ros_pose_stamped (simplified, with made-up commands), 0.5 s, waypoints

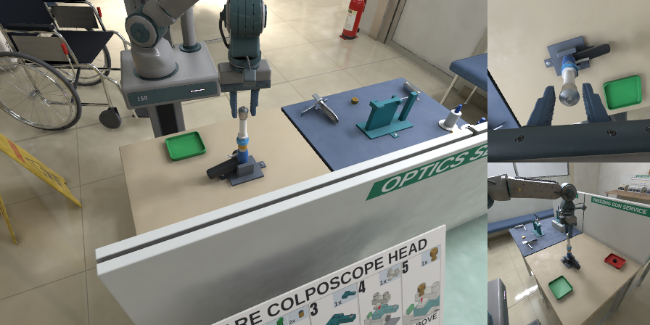R 576 190 218, -1 0 -100, -9 -100 0, 35. Base. Camera 1160 16 676, -66 20 -72, 28 96 1
pose: {position: {x: 0.5760, y: 0.1899, z: 0.2184}, orientation: {x: -0.999, y: 0.045, z: 0.003, w: 0.001}}
gripper: {position: 0.0354}
base: {forward: 0.0000, left: 0.0000, turn_left: 0.000}

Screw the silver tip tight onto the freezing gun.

pose: {position: {x: 0.5753, y: 0.1896, z: 0.2179}, orientation: {x: -0.967, y: -0.256, z: 0.002, w: -0.003}}
